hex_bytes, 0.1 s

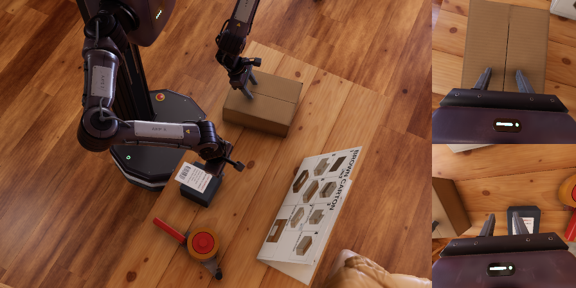R 32 1434 583, 22 97 10, -43 19 -88, 39. L 139 1504 924, 46 87 -14, -29 0 -96, 55. Base. Camera 1624, 0 91 42, 100 0 0

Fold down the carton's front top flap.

7BB9268197C183482B9D77ED8367F6800800800801800800800
